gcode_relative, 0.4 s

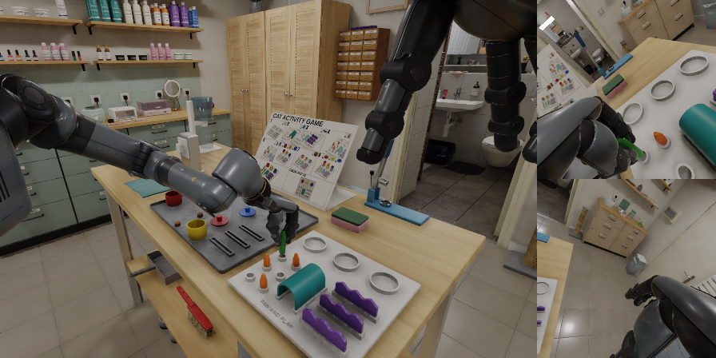R 649 -168 1264, 0 -1 -100, 100 0 0, 96, tips 17 -13 122, 29 106 123, 6 107 125, -18 107 121. L 592 211 934, 0 0 -100, -83 -56 0, 6, tips 17 -35 123, 24 -58 125, 6 -55 124, -14 -43 56. Camera 493 -353 1319, 11 92 -38, 99 -12 -1

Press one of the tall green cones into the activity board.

T1 G91 G1 X0.0 Y-0.1 Z0.0
T2 G91 G1 X-2.6 Y-1.9 Z-6.8 A0.5 B-2.2 C0.0 S0.0
